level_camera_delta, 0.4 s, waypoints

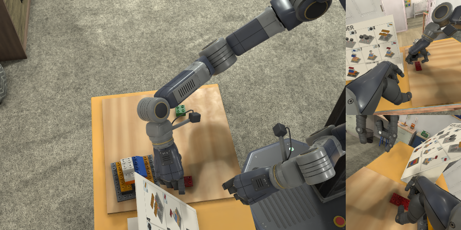R 22 1073 545, 24 97 2, 11 0 -99, 28, tips 16 17 107, 16 77 107, 6 44 74, -10 40 66, -21 39 60. L 167 984 494, -16 91 39, 93 0 38, 31, tips 15 -15 125, 15 -79 125, 6 -44 74, -10 -40 67, -21 -39 60. Base. Camera 1103, 0 81 59, 100 0 0

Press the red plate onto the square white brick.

R500508499500500500501t500500500i500500500m500500500r500500500l500500500 L500500500500500500499t500500500m500500500r500500500l500500500 B499500500
